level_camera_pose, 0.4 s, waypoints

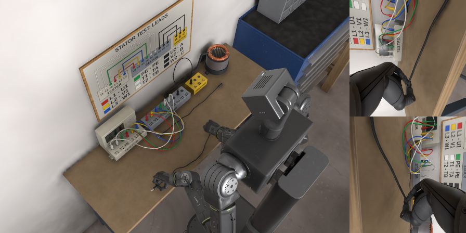R 194 1497 866, 20 75 63, -94 -4 34, 2, tips 15 28 91, 15 48 92, 5 37 53, -8 35 47, -18 35 42. L -76 1498 554, -54 75 -38, 60 3 -80, 2, tips 15 -28 91, 15 -48 92, 6 -38 53, -9 -35 47, -18 -35 43. Base. Camera 2383, 0 85 53, 100 -1 0
R549874467520575563406496534002t500500500i500500500m500500500r500500500l500500500 L481874389446575462560503420002t500500500i500500500m500500500r500500500l500500500 B500500500

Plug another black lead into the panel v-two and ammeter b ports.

R545861470499585553413474541000t502510495i501492495r499501500 L485861403451587490557524421000t502481488i504516489m500500501
